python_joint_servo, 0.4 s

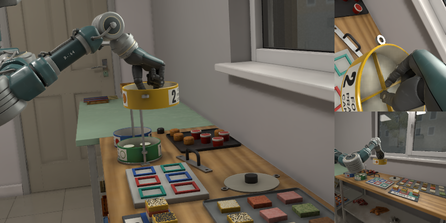R joints 103 134 -72 114 89 -81 -11, 192 -592 1099, -4 -17 -99, 97 -24 1, 2, tips 16 33 124, 17 53 125, 7 45 63, -10 43 56, -22 42 51. Torso joints 682. Base. Camera -643 -1396 1272, 73 66 -18, 66 -75 -7
arm.servo_j([1.801, 2.337, -1.249, 1.981, 1.554, -1.413, -0.198])
arm.gripper.move(0.002)
arm.move_thumb(0.016, 0.033, 0.124)
arm.move_index(0.017, 0.053, 0.125)
arm.move_middle(0.007, 0.045, 0.063)
arm.move_ring(-0.010, 0.043, 0.056)
arm.move_little(-0.022, 0.042, 0.051)
torso.move(0.682)
base.move(0.000, 0.000, 0.000)

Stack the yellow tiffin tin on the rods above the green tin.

arm.servo_j([1.801, 2.334, -1.250, 1.973, 1.555, -1.412, -0.203])
arm.gripper.move(0.000)
arm.move_thumb(0.017, 0.041, 0.122)
arm.move_index(0.018, 0.046, 0.122)
arm.move_little(-0.022, 0.042, 0.050)
base.move(0.044, 0.098, 0.003)
